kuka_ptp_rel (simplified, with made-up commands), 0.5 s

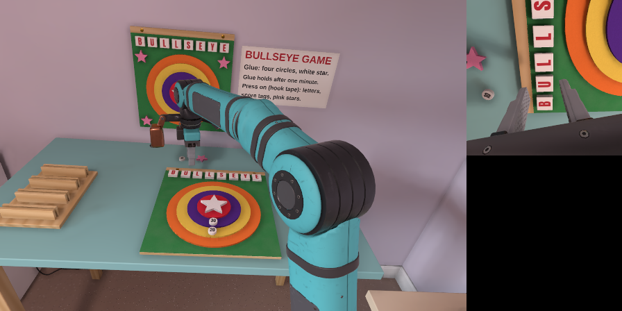R joints -42 15 85 0 80 -76, 618 496 87, 0 -1 -100, -89 -46 1, 43. Camera -145 188 600, 84 18 -52, 25 -96 8

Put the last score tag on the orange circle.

PTP_REL {A1 0.55, A2 10.35, A3 -11.47, A4 0.40, A5 1.11, A6 -34.09}
